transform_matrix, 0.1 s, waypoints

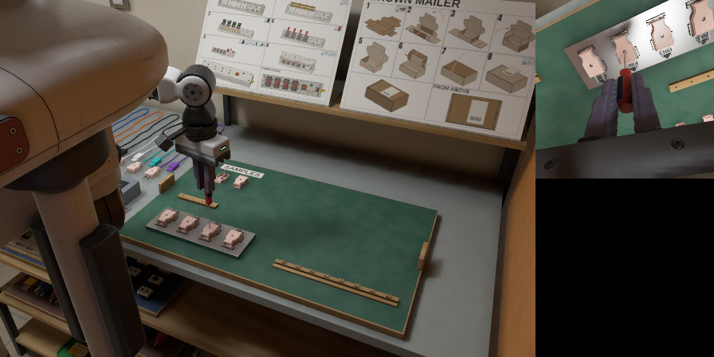R 559 -3 965, 0 0 -100, 18 98 0, 15. Base. Camera -130 -481 1505, 76 37 -54, 43 -90 0
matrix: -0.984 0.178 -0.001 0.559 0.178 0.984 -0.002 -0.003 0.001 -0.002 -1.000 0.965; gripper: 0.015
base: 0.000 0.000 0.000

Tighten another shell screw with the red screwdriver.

matrix: -0.883 0.470 -0.002 0.559 0.470 0.883 -0.001 -0.003 0.001 -0.002 -1.000 0.962; gripper: 0.005
